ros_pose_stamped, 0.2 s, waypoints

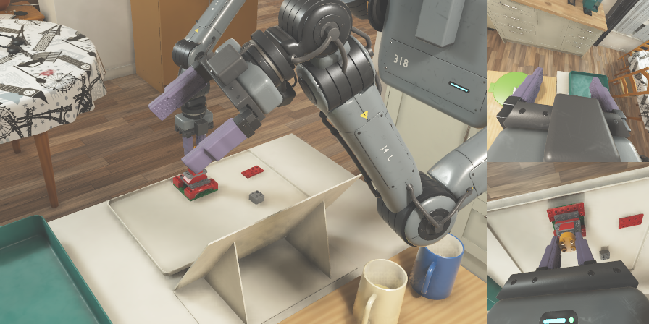R 261 -571 131, 0 0 -100, -100 -1 0, 30. L 659 52 639, 79 -20 -58, -12 -98 17, 94. Base. Camera 939 553 984, -50 -66 -56, -81 59 3
right_pose: {position: {x: 0.2608, y: -0.5712, z: 0.1310}, orientation: {x: -0.711, y: 0.703, z: 0.000, w: 0.002}}
right_gripper: {position: 0.0303}
left_pose: {position: {x: 0.6587, y: 0.0521, z: 0.6388}, orientation: {x: 0.889, y: -0.016, z: 0.446, w: 0.106}}
left_gripper: {position: 0.0940}
base: {forward: 0.0000, left: 0.0000, turn_left: 0.000}

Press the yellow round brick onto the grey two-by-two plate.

right_pose: {position: {x: 0.2608, y: -0.5714, z: 0.1283}, orientation: {x: -0.711, y: 0.703, z: 0.006, w: 0.005}}
right_gripper: {position: 0.0001}
